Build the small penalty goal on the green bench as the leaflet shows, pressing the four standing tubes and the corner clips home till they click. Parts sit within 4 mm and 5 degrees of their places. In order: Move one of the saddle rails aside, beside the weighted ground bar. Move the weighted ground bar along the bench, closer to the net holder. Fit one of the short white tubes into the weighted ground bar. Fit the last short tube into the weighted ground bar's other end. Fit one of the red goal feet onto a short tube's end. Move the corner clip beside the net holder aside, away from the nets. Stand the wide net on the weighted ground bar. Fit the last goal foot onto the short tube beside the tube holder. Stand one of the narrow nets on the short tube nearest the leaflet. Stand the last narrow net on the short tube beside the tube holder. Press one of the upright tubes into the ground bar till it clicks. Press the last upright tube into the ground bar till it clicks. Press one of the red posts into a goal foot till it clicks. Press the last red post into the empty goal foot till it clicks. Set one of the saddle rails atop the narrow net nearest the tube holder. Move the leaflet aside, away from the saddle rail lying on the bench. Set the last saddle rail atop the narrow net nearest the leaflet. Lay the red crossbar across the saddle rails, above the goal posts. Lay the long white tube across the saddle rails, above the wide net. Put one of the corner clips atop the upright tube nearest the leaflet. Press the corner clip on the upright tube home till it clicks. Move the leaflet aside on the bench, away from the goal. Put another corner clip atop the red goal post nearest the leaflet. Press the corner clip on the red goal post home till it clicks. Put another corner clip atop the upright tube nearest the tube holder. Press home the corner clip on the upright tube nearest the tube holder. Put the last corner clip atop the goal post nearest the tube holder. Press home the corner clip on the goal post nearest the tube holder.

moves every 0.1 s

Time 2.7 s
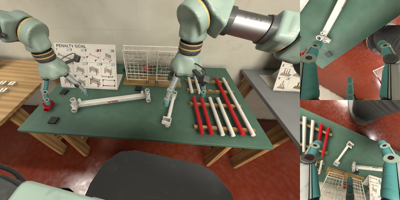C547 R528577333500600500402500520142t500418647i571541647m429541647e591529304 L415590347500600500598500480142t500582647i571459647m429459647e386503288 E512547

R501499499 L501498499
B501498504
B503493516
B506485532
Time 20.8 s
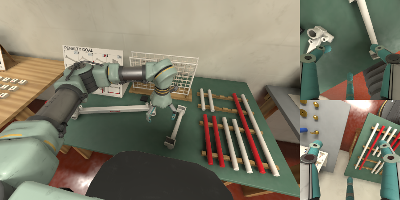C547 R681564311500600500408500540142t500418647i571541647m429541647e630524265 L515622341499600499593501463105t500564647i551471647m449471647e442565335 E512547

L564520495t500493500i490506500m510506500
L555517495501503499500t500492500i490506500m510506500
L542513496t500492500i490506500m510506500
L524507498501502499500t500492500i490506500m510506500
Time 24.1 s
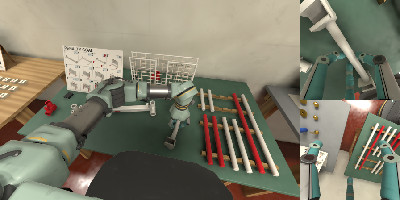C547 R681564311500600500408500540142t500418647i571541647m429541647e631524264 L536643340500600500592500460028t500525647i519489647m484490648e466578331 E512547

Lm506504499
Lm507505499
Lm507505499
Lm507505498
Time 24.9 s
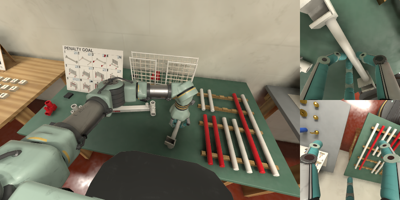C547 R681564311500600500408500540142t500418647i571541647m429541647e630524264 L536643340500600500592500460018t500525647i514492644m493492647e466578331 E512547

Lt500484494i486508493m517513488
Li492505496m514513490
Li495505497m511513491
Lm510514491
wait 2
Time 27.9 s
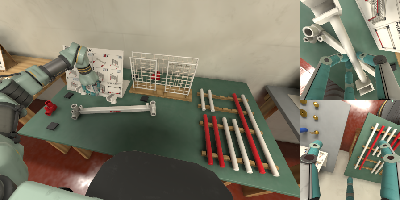C547 R681564311500600500408500540142t500418647i571541647m429541647e631524264 L421624379501600499523501597013t500525647i510495643m496494645e392568314 E512547

L444525518501475501500
L447526517501476500500
L459530513500481500500
L474533507500488500500t500482492i500505499
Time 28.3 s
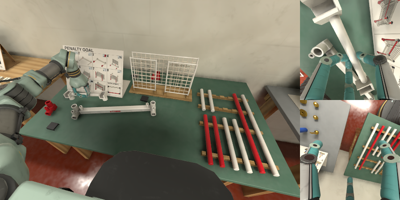C547 R682564311500600500408500540142t500418647i571541647m429541647e631524264 L402634385501600499495501600013t500525647i510495643m496494645e393571315 E512547

L489529503
L497521500501498501500
L500510499
hold
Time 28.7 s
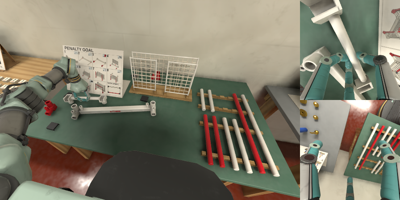C547 R681564311500600500408500540142t500418647i571541647m429541647e631524264 L399643386501600499490501599013t500525647i510495643m496494645e396575316 E512547

Lm505516493
hold
hold
L500500499t500491497i500502500m504506497
Lt500501500i499500500m500501500
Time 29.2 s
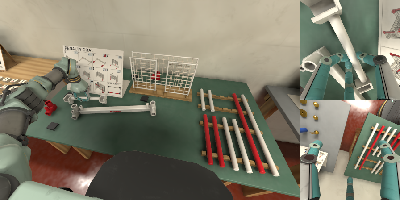C546 R681565311500600500408500540142t500418647i571541647m429541647e631524265 L399643386500600500489500599014t500525647i511495643m497494645e396575316 E512547

Lt500502500i501499500m499500500
Lt500503500i503499500m497500500
Lt500503500i504499500m496499500
Lt500507499i509495501m487495500
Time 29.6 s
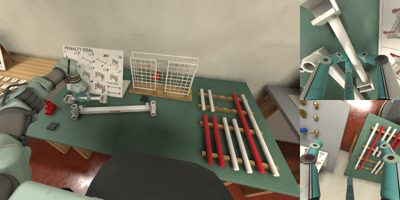C547 R681565311500600500408500540142t500418647i571541647m429541647e631524264 L399643386500600500490500599019t500529647i513493643m494492646e396575316 E512547

Lt500511499i514491502m475489500
Lt500507500i514492503m479491501
Lt500501500i510494502
Lt500496500
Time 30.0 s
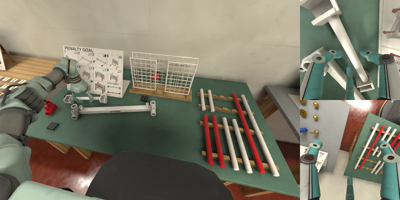C547 R681564311500600500408500540142t500418647i571541647m429541647e631524264 L399643386500600500490500599051t500538647i527485646m473483646e396575316 E512547

Lm498500500
Lt500498500
L500492499
L500479499
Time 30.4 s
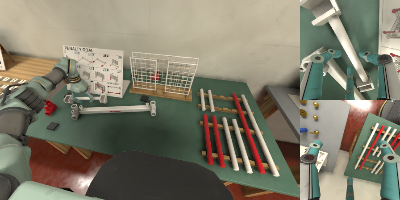C547 R681564311500600500408500540142t500418647i571541647m429541647e631524264 L399643386500600500490500599051t500534646i529484646m471483646e396575316 E512547

L508466496
L523458490500501500500
L541458483500502500500e491490496
L556464478500502500500e495493498
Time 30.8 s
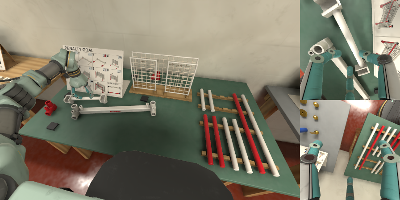C547 R681564311500600500408501540142t500418647i571541647m429541647e631524264 L404632384500600500490500600051t500534646i529484646m471483646e392570314 E512547

L564476475500502500500i501499500e502500502
L568491474500502500500
L567506474499502500500
L564518475499502500500
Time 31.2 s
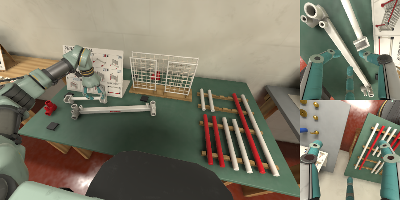C546 R681564311500600500408500540142t500418647i571541647m429541647e631524265 L429625375500600501493499600052t500534646i529483646m471483646e393571315 E512547

L556524478
L545524482500501499500
L530517488500501499500
L515508493
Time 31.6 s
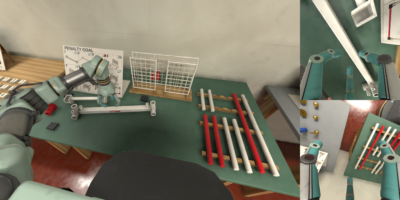C547 R681565311500600500408500540142t500418647i571541647m429541647e631524265 L446634369500600500494500600052t500534646i530483646m471483646e398578317 E512547

hold
hold
L499499499
hold
L499504499
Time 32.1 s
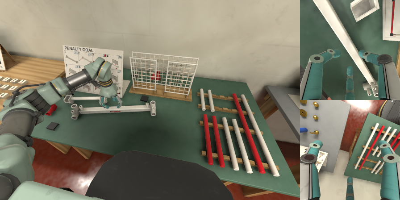C547 R681564311500600500408500540142t500418647i571541647m429541647e631524265 L448634368500600500495500600052t500534646i530483646m471483646e399578317 E512547

L499512499
L499521499
L499527499
L499528499
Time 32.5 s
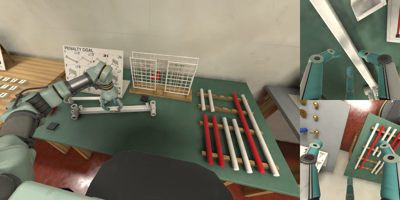C547 R681564311500600500408500540142t500418647i571541647m429541647e631524265 L448639368500600500495500600052t500534646i530483646m471483646e400582316 E512547

L500525499
L500517499
L499509499
hold
